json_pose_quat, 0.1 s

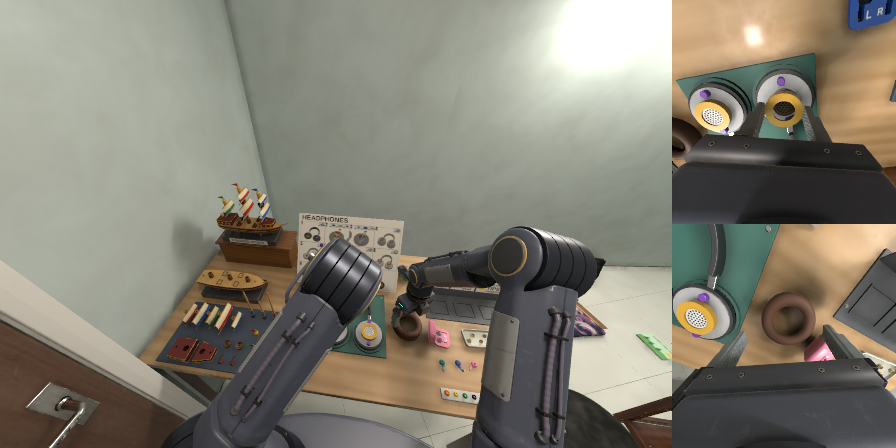R 484 -188 84, 0 -1 -100, 53 -84 1, 110. L 434 61 70, 0 0 -100, 27 96 0, 54. Base. Camera 59 9 808, 77 10 -63, 12 -99 0
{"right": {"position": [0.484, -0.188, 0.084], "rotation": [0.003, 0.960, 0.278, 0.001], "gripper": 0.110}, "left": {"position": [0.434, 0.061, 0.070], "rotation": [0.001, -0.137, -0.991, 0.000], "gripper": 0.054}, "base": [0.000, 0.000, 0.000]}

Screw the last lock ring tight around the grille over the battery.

{"right": {"position": [0.487, -0.196, 0.073], "rotation": [0.002, 0.928, 0.373, 0.001]}, "left": {"position": [0.434, 0.061, 0.071], "rotation": [0.001, -0.137, -0.991, 0.001], "gripper": 0.050}}
